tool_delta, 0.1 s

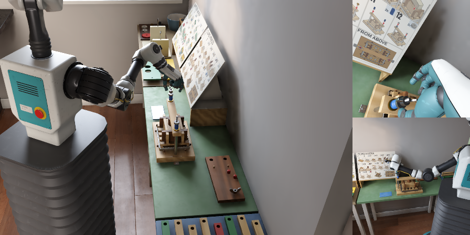R 15 958 1622, 0 100 -1, 99 0 -14, 33, tips 15 14 124, 15 80 125, 7 43 73, -10 41 64, -22 39 58. Base. Camera 1195, 2 57 82, 100 -3 0

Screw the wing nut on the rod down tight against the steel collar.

R510503499500501496499t500500500i500500500m500500500r500500501l500500500 B500500500
